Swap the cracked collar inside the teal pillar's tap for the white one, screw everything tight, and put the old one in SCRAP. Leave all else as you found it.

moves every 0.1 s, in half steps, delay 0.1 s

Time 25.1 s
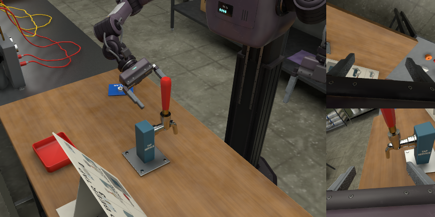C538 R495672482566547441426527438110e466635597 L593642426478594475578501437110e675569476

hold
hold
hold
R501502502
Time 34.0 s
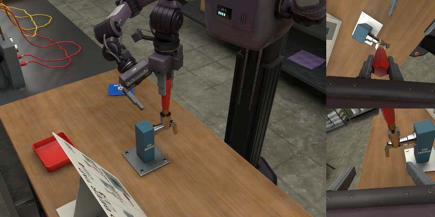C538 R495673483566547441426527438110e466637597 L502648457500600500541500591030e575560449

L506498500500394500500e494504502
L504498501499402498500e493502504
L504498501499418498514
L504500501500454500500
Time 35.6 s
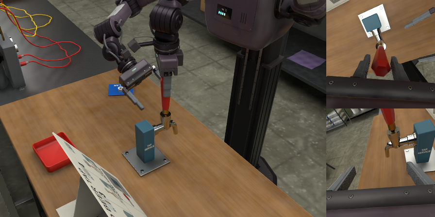C538 R495673483566547441426527438110e466637597 L502647457500600500497500600044e575557451

L504500499500608500500e498478523
L504498499501608502500
L504498501501608502500
L504498499500608500500e494494510
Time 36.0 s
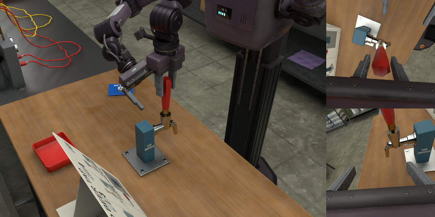C538 R495673483566547441426527438110e466637597 L502648457500600500572500569044e576552456

L502498499500608500500e493502504
L502498499500608500500e494502502
L504498501500608500500e497500503
L504498501501608502500e496502501
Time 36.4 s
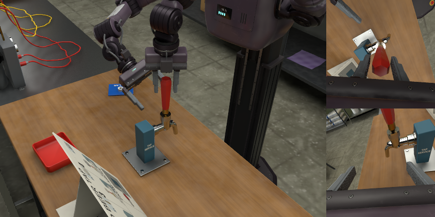C538 R495673483566547441426527438110e466637597 L502648457500600500600500492044e576551457

L502500501501608502500e496504499
L502498499500608500500e494504500
L502498499498608501500e494504500
L502500501500608500500e496502501
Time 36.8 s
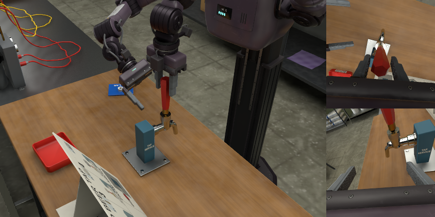C538 R495673483566547441426527438110e466637597 L502647457500600500561500421044e576551457

L504500501500608500500e497502503
L504498499501608502500e497500503
L504498499500608500500e496500501
L504498501500608500500e494504500
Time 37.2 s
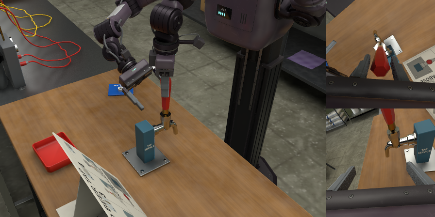C538 R495673483566547441426527438110e466637597 L502648457500600500483500402044e576550458

L502500501500608500500e496506499
L502500499500608500500e494504502
L502498499500604500460e494502502
L504498501500586500460
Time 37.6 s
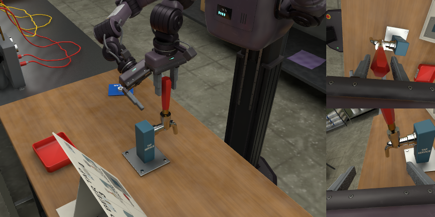C538 R495673483566547441426527438110e466637597 L502648457500600500415500447044e576550458

L504498501500562500460
L504498501500534500500
L504498501500510500467
hold
